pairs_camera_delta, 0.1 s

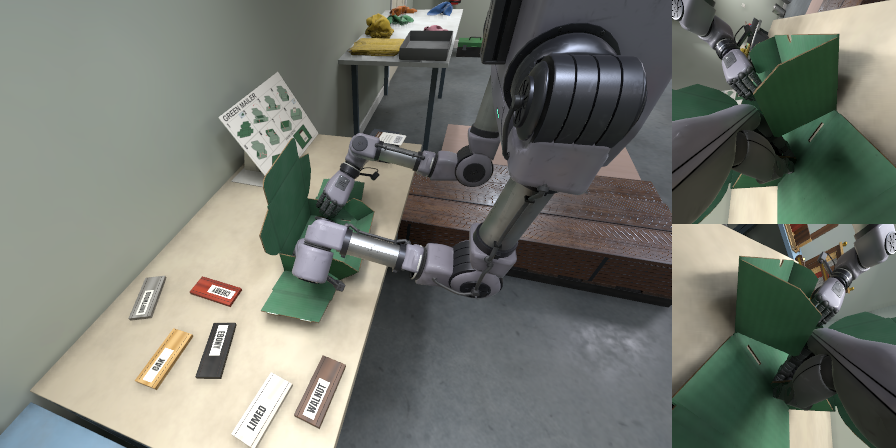R -20 -34 1051, -44 60 66, -24 63 -74, 0, tips 14 37 125, 21 52 125, 5 52 126, -11 54 119, -30 54 109. L -81 125 889, -38 56 74, -26 70 -66, 0, tips 14 -39 125, 21 -51 124, 5 -51 123, -11 -52 120, -30 -55 108. Base. Camera 714, -7 -72 -68

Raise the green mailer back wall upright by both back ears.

R: position x=-1 y=-1 z=-2 rotation rx=-0.9 ry=+0.4 rz=-0.8 thumb thumb_x=+0 thumb_y=+2 thumb_z=-1 index index_x=+0 index_y=+1 index_z=-1 middle middle_x=+0 middle_y=+0 middle_z=-1 ring ring_x=+0 ring_y=+0 ring_z=-1 little little_x=+0 little_y=+0 little_z=-1 | L: position x=+0 y=+4 z=+2 rotation rx=-1.7 ry=+3.7 rz=-4.5 thumb thumb_x=+9 thumb_y=-38 thumb_z=-21 index index_x=-1 index_y=+13 index_z=-6 middle middle_x=+0 middle_y=+13 middle_z=-7 ring ring_x=+0 ring_y=+5 ring_z=-2 little little_x=-1 little_y=+0 little_z=+0 | base forward=+0 left=+0 turn_left=+0.0
